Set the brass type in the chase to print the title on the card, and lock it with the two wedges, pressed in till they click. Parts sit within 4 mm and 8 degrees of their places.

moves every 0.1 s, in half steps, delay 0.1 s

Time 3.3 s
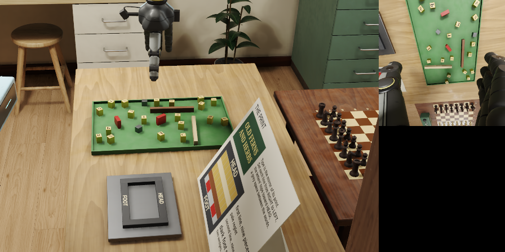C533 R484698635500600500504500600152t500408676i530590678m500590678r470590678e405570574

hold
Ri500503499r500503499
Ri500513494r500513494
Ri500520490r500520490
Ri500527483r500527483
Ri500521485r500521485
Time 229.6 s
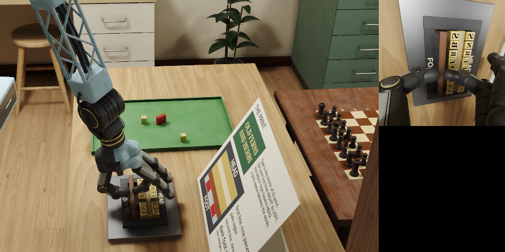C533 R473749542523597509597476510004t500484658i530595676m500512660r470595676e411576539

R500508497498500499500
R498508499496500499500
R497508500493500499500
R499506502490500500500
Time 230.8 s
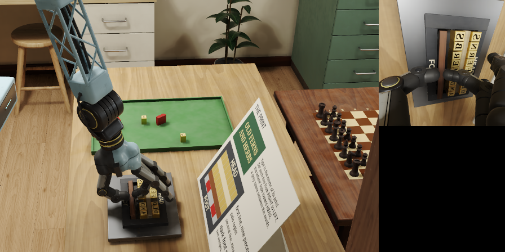C533 R473752542524597503596476512004t500484658i530595676m500512660r470595676e414577543

R506494502t500498500
R507494504499500504500t500496500i500512494m500505500r500512494
R507498501499502504500t500493500i500517491m500508500r500519490
R509502502499502504500t500491500i500517490m500510500r500518489
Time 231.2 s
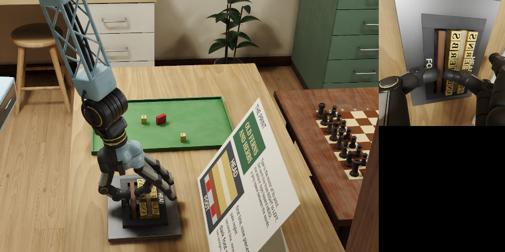C533 R474751543521598503597478512010t500481658i530601673m500515660r470601674e415576547

R509504502499500504500t500491500i500516489m500509500r500512491
R512504502t500495500i500513490r500506495
R512504502t500497500i500510492r500508494
R512502502
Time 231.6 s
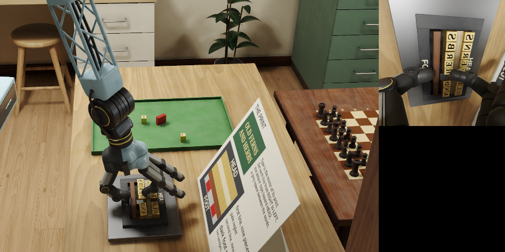C533 R476752543519598502597481511028t500473658i530620661m500525660r470613667e417577550

R512500502
R514500501i500502499r500505496
R514500501r500505495
Rr500505495
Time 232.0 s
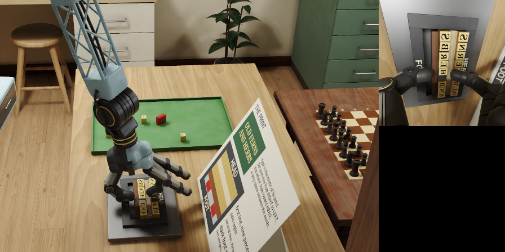C533 R479752543519598502597481512030t500472658i530625657m500525660r470620661e419578551

R504500501t500501500r500505496
R500500500t500502500
R496498499
R493490499t500503500r500501499
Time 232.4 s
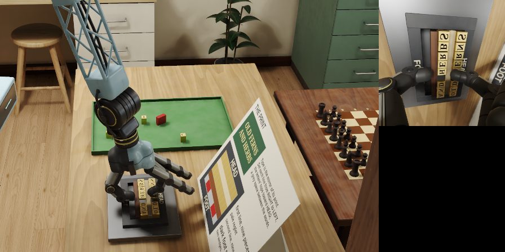C533 R479752543519598502597481512031t500471658i530625657m500525660r470624658e419578552

R493482499t500502499
R497478500
R500480500t500500499
R500488500t500499500
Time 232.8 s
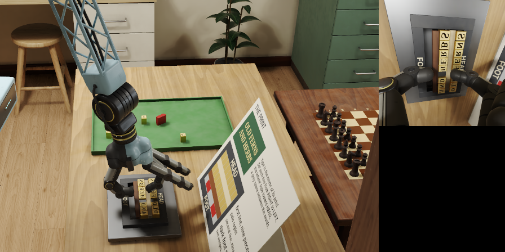C533 R479748543519598502597480512029t500473658i530625657m500525660r470625657e416576553

hold
R500498500
hold
Rt500502500m500498500
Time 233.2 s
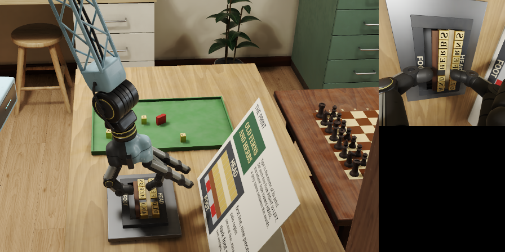C533 R479747543519598502597481512030t500472658i530625657m500525660r470625657e415575554

R500494500t500505500m500495500
R500486500m500495500
R496474507t500504500m500495500
R493468521t500503500m500495500
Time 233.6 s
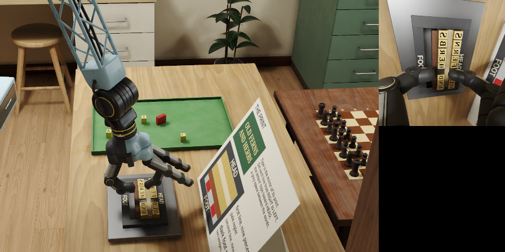C533 R478745543519598502597481511021t500476658i530625657m500521660r470625657e413574554

R487472554500496503500t500503500e472482552
R480480584500492503500t500503500e475484562
R473490612499490504500t500499499m500499499e477486553
R466498623499490504500t500501499i500498502m500496498r500497502e478490542
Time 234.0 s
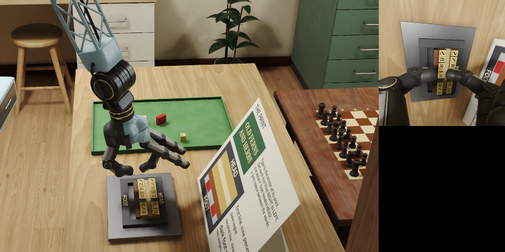C533 R475739557518598503597482515014t500479658i530625657m500517660r470625657e407571563

R467500628499490504500t500502500i500499500m500499500r500500499e482494537
R467500631500490503500t500501500m500498500r500500499e486496535
R467498628500490503500i500501499m500502501r500502498e490496534
R467500628500490503500t500501500i500503497r500501500e496500530
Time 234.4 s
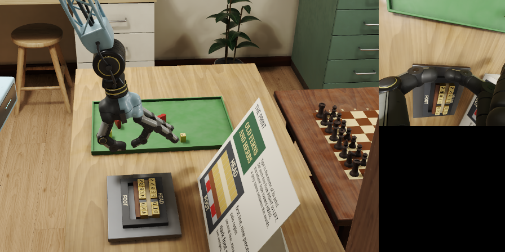C533 R468739584515599503596484522011t500480658i530620661m500515660r470623657e403569573

R468500627502490504500i500503497r500500501e501504527
R467500625502490504500i500505496r500500501e504506529
R469502622502490504500i500503497e505508541
R468506621500490503500e505512551
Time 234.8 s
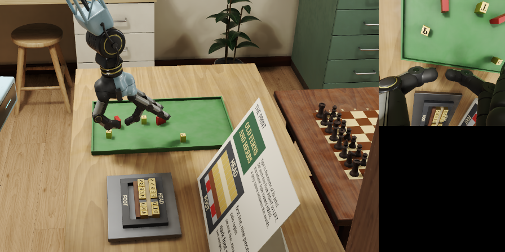C533 R460739612513599503595487530012t500481658i530621661m500516660r470625657e402569580

R470512615500492503500i500505496e508516556
R473516602500492503500i500503497r500502498e511518556
R483514571500494503500r500502498e510514542
R489508538i500505496
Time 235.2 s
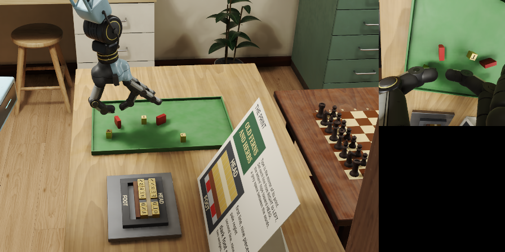C533 R454742635511599503593489536012t500481658i530620661m500516660r470623658e403572593

R496502515i500505496
hold
Ri500503497
hold
